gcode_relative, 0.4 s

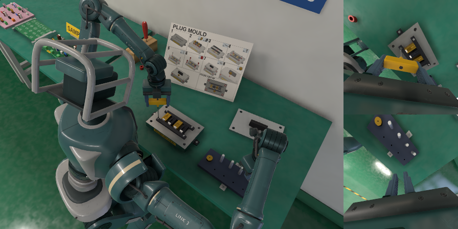R 381 -401 181, -1 0 -100, 97 -24 -1, 16. L 301 56 160, -1 -2 -100, 83 -55 1, 75. Base. Camera -48 -517 944, 37 49 -79, 82 -57 2

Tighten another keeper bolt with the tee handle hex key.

T2 G91 G1 X-1.2 Y2.0 Z-0.1 A0.2 B-0.4 C-46.4 S65.8
